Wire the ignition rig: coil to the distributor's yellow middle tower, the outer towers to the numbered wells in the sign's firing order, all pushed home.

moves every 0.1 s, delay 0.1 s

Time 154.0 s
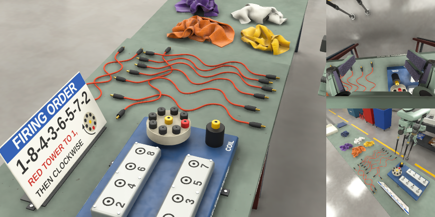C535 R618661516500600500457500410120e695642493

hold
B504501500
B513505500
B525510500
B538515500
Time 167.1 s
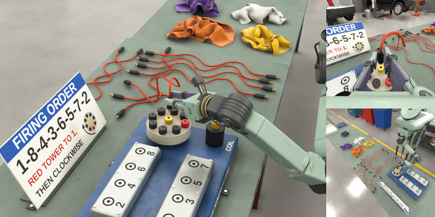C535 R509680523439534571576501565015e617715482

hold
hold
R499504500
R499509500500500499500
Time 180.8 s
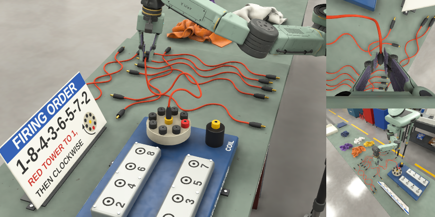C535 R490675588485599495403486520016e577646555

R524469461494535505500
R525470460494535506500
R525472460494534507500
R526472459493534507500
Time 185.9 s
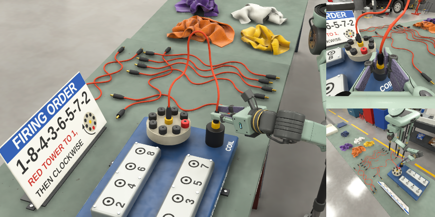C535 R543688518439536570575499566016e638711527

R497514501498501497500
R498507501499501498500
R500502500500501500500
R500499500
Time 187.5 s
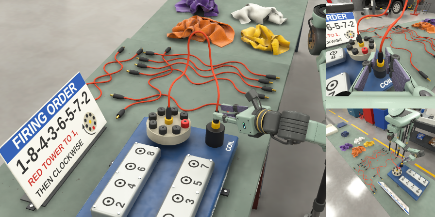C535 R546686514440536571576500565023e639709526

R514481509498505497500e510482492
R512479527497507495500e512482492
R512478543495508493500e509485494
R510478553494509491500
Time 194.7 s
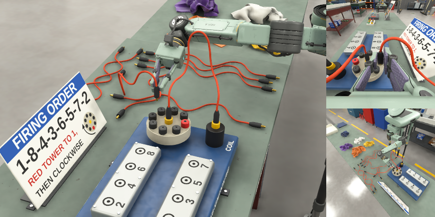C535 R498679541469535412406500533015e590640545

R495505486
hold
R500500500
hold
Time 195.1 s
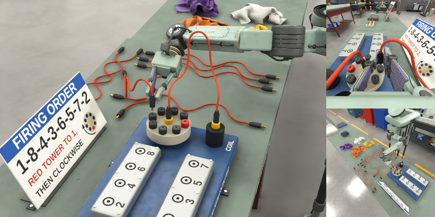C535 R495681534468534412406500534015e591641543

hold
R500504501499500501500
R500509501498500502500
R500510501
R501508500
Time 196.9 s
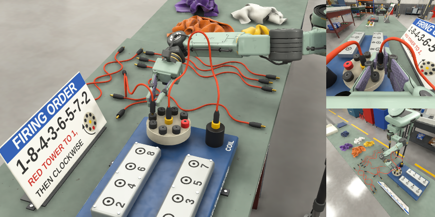C535 R496686534467531411406498534015e589645542

R501523498506500496500
R501526498507500495500
R501527499
R501524498
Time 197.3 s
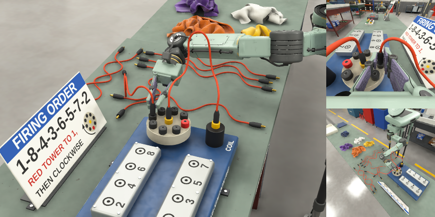C535 R496689534467533412406498534015e589646542

R501525498
R501523498505499496500
R501516499503499497500
R500508499501499499500
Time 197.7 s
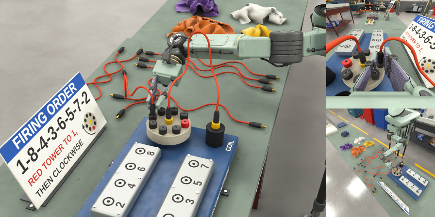C535 R496689534467533412406498534015e589646542

R500502499500499500500
R499498500499499500500
R499497500
hold
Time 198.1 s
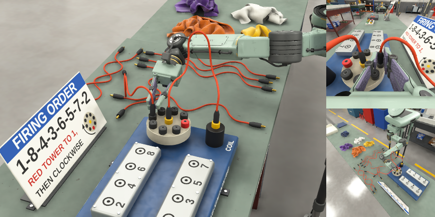C535 R496689534468532411406499534015e589646542

hold
R500497499499501501510
R500497500499501501508
hold
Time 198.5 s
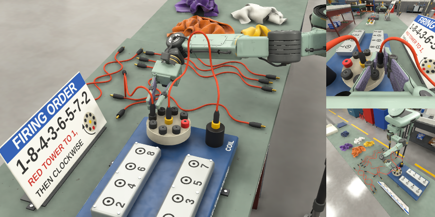C535 R495688534468532411406499534017e589645542

hold
R503498506
R507492518
R510487528501501500505
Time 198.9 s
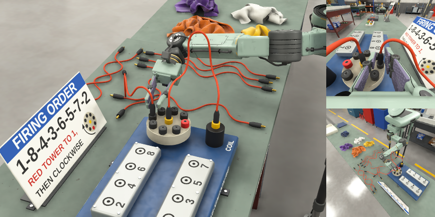C535 R496687536467531411406499534023e589644543

R512485531501503499500
R514483536503508498500
R517480544506514496500
R521478551508519494500e520493487
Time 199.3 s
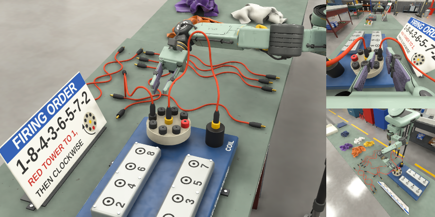C535 R502680550461535415409499542028e592638543

R524476556509524492500e522497485
R523478556509526490500e522496486
R522479558508530488500
R517485556507532487500
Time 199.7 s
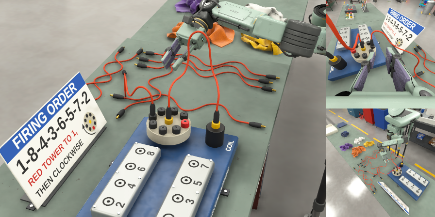C535 R511671573440550437429502570028e601636538

R512492552507534486500
R506499546506534486500
R502503540504535486500
R497508535502535486500
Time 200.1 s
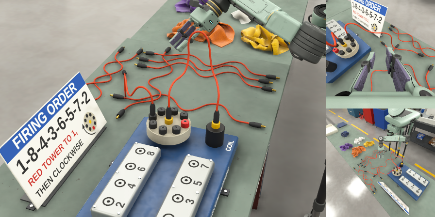C535 R516668594430567474470505595028e605641533

R494512531500535486500
R492515528498535486500
R491515526497535487500e485515504
R491514523496535488500e482511508
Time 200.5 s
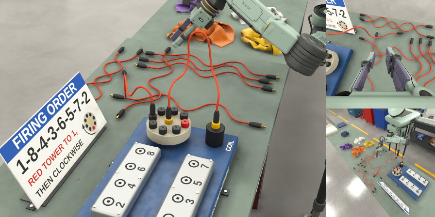C535 R514672605438579502514508599028e602648533

R491512522495535489500
R491511521493535491500
R491510519492535492500
R491508518491535493500
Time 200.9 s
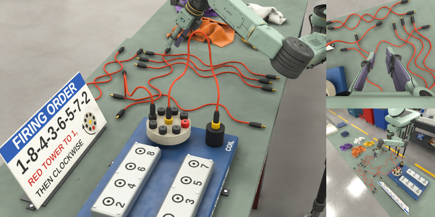C535 R509678615461589523566509575028e590653540

R492507516491534495500
R492506515490535496500
R492505514490535498500
R491503514490535499500
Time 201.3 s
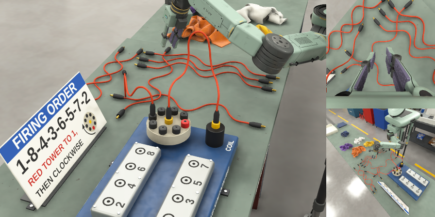C535 R506680622482595525594509532028e578653550

R491503513490535500500
R491503512490535501500
R491503511491535502500
R491502511492536503500
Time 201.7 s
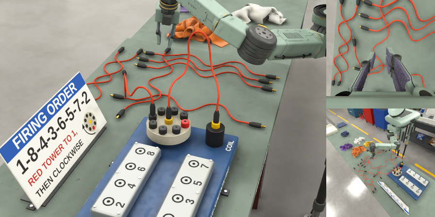C535 R502682627493598518598510481028e570652562

R490502511493536504500
R490502511494536504500
R491502510495536503500
R491502510496537502500
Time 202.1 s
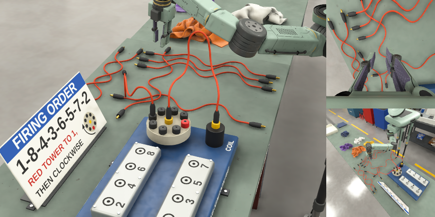C535 R498683632497599511574510434028e565651571

R491501508496536502500e493494519
R491501507497537501500
R492501506497538500500
R492504505496537499500e495493521
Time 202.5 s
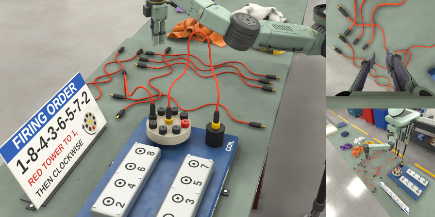C535 R494683635500600508531507405028e562650579

R491507505496537499500e495492522
R492512504496533499500
R494521503497528499500
R496525502498520500500
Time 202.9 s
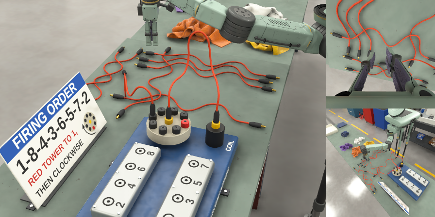C535 R491686637504600502486502401028e561648586

R497525501499511500500
R499518500
R500510500499501500500
hold
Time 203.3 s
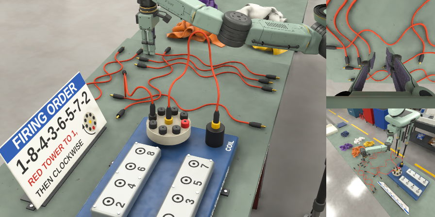C535 R490696637505600499467500406028e559653587

hold
hold
R500498501501491500500
R499496502501482499500
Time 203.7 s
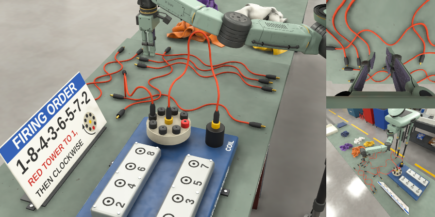C535 R490696637505600498468500405028e559653587

R499495502501472499500
R499495503500467499500
R499494503500463499500
R499493504501463498500
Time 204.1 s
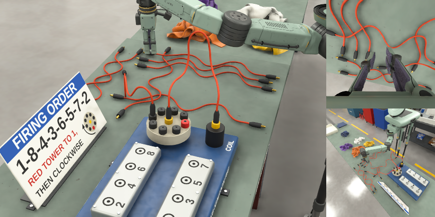C535 R490694638506600501502501400028e559652588

R499493505501462498500
R498492505501462498500
R498492505502463498500
R498492504502463498500
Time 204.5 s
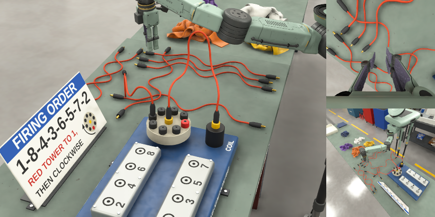C535 R489691640507600505553501415028e559651589

R497491504502463498500
R497491505502463499500
R497490505503463499500
R497490505504463499500
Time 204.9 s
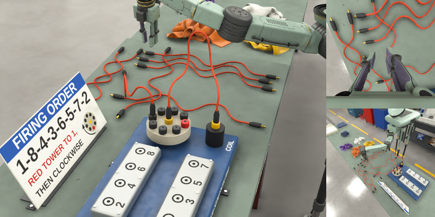C535 R488688642505599512589501454028e560649589

R497490504504463499500
R497490504504463499500
R497488505504463500500
R497488505504464500500
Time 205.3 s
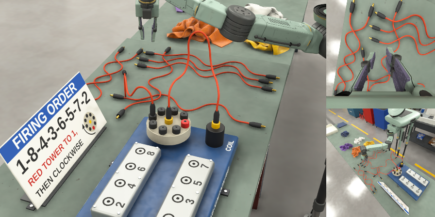C535 R487683644497598518599501512028e562646584

R497490504504467501500
R497492503503472501500
R498494502502479501500
R499495502501485501500
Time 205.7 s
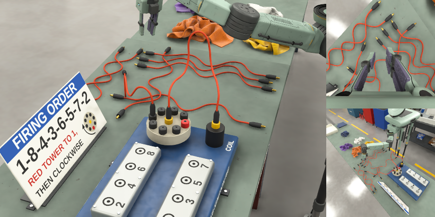C535 R486679646488597520586501550028e563643582

R499498501501492500500
hold
hold
hold
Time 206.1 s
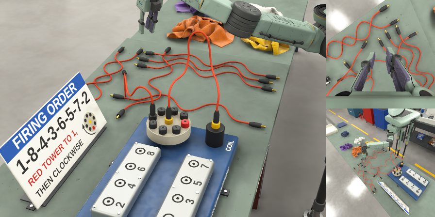C535 R485678646485597519578500562028e564642582

B500501500
B501505500
R500500500 B504514500
B507523500
B510531500
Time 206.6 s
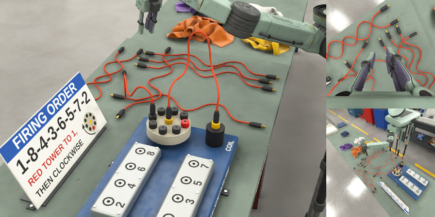C535 R483678644485597519579500562028e560642578

R499501499500500500500 B511535500
B512536500
B511533500
B509529500
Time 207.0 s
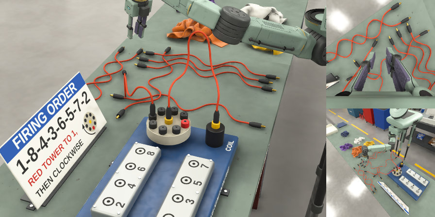C535 R472678632485597519579500562028e550642567

B506520500
B503511500
hold
hold
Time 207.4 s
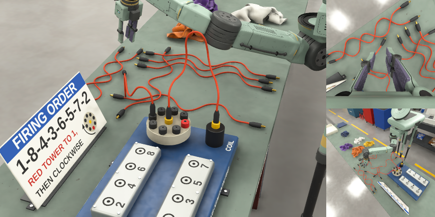C535 R467678626485597519579500562028e546642562

hold
hold
hold
hold
R500500500500499500500
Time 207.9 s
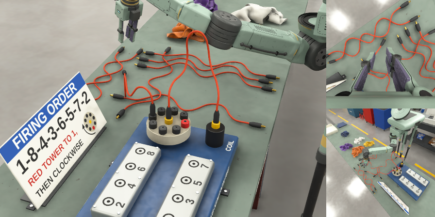C535 R467678627485597519579500562028e546642562

R500500500499492500500
R500501500499484499500
R500501501498475498500
R499503502498468498500
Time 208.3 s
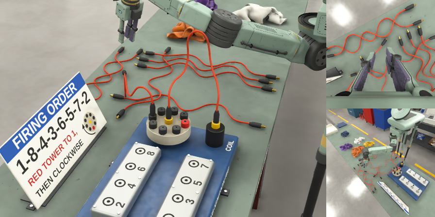C535 R467678627483597515568500573028e546641563

R499503502498465497500
R500503501498464497500
R500503501499465497500
R499503502499464497500
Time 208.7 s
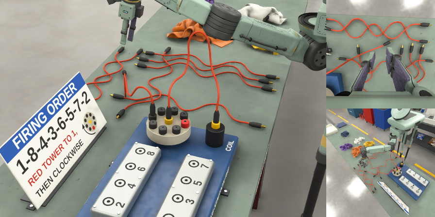C535 R467680627483598503518501598028e546637569

R499503502500464496500
R499504503500464496500
R499504502501464497500
R499505503501465497500
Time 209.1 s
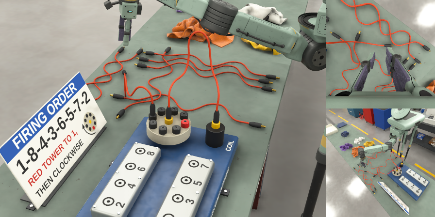C535 R467681628488599496473501596028e545637576

R499506503501464497500
R498508505502464498500
R498511505502464498500
R497513505502465499500
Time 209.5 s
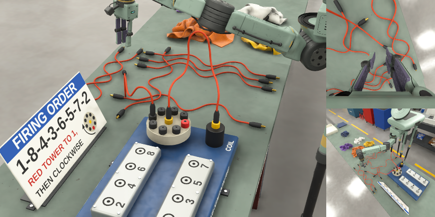C535 R466684630496600494425501566028e543639585

R497515506502464499500
R496518506502465499500
R496522507503466500500
R496526506502467500500
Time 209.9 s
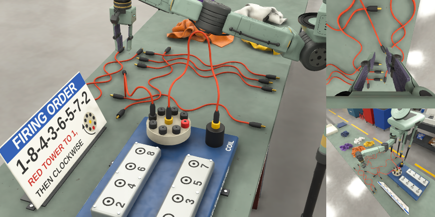C535 R465691632499600495404501527028e542642588

R497530505502474500500
R497532504501481500500
R498530502501489501500
R499524501500495501500
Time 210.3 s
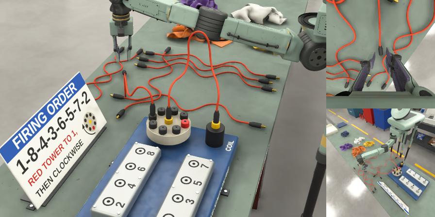C535 R463705634500600498400500491028e540649588

R500514500
hold
R500500500501500500500
hold
